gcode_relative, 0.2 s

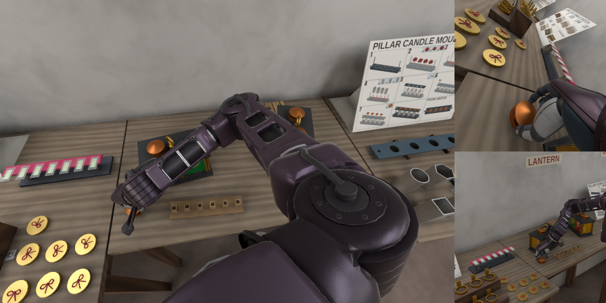R 424 31 27, 0 0 -100, 86 50 0, 24, tips 12 14 104, 16 64 105, 6 36 57, -9 34 51, -17 33 47. Base. Head -40 55. Camera 106 -48 578, 44 -37 -82, -64 -77 0

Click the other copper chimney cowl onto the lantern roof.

G91 G1 X0.9 Y-6.9 Z28.8 A0.0 B0.0 C0.0 S8.0
M100 (middle) 0.0 0.0 -1.8
M100 (ring) 0.1 0.0 -1.5
M100 (little) -0.8 0.5 -1.1
